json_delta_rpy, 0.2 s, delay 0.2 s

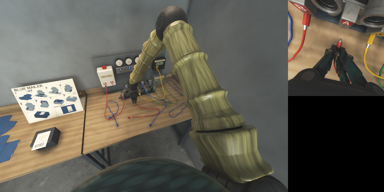R 802 -128 57, 13 0 -99, 3 -100 1, 12. Base. Head -17 44. Camera 128 -24 760, 69 -21 -69, -29 -96 0

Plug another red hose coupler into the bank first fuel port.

{"arm": {"position": {"x": 13.8, "y": 2.9, "z": 2.2}, "rotation": {"roll": 0.2, "pitch": 0.5, "yaw": 0.0}, "grip": 0.00}}
